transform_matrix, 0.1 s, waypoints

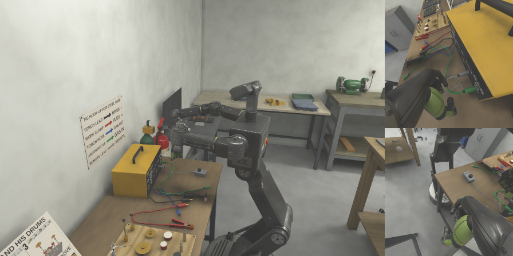R 526 -244 117, -5 -42 -91, -72 64 -26, 18, tips 17 23 106, 17 69 107, 7 43 74, -10 40 66, -21 39 59. L 516 34 101, 33 -6 -94, 44 -87 21, 16, tips 17 -25 107, 17 -69 107, 7 -43 74, -10 -40 65, -22 -40 59. Base. Camera -261 1365 947, 39 -84 -38, -90 -43 1
right matrix: -0.691 -0.721 -0.048 0.526 -0.641 0.642 -0.421 -0.244 0.334 -0.260 -0.906 0.117; gripper: 0.018; thumb: 0.017 0.023 0.106; index: 0.017 0.069 0.107; middle: 0.007 0.043 0.074; ring: -0.010 0.040 0.066; little: -0.021 0.039 0.059
left matrix: 0.838 0.436 0.327 0.516 0.480 -0.875 -0.063 0.034 0.258 0.210 -0.943 0.101; gripper: 0.016; thumb: 0.017 -0.025 0.107; index: 0.017 -0.069 0.107; middle: 0.007 -0.043 0.074; ring: -0.010 -0.040 0.065; little: -0.022 -0.040 0.059
base: 0.000 0.000 0.000

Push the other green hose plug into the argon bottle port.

right matrix: -0.691 -0.721 -0.048 0.526 -0.641 0.642 -0.420 -0.244 0.334 -0.260 -0.906 0.117; gripper: 0.016; thumb: 0.017 0.026 0.106; index: 0.017 0.067 0.107; middle: 0.006 0.043 0.074; ring: -0.011 0.040 0.066
left matrix: 0.772 0.519 0.368 0.496 0.579 -0.812 -0.070 0.031 0.262 0.267 -0.927 0.113; gripper: 0.017; middle: 0.007 -0.044 0.073; ring: -0.010 -0.040 0.066
